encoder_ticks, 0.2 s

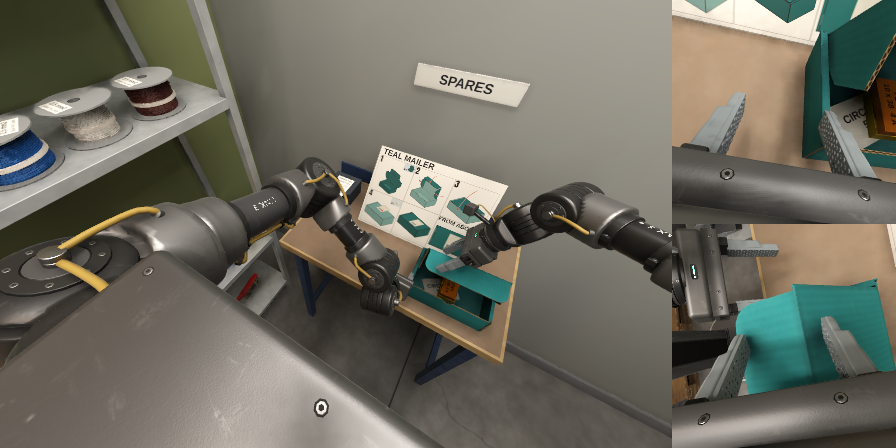R joints 83 13 -103 68 -54 25 -118, 571 -24 200, -18 50 -85, 98 2 -20, 68. L joints 70 9 -125 98 -39 -78 -18, 539 76 92, 81 -2 -59, -3 -100 -1, 70. Torso joints 930. Base. Camera 115 40 771, 54 34 -77, 53 -85 0
2994,2197,877,2820,1431,2329,703,68,2845,2147,626,3159,1607,1163,1842,70,930,0,0,2048

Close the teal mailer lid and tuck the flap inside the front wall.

2987,2214,883,2855,1448,2290,706,68,2848,2133,598,3143,1629,1175,1848,70,930,0,0,2048
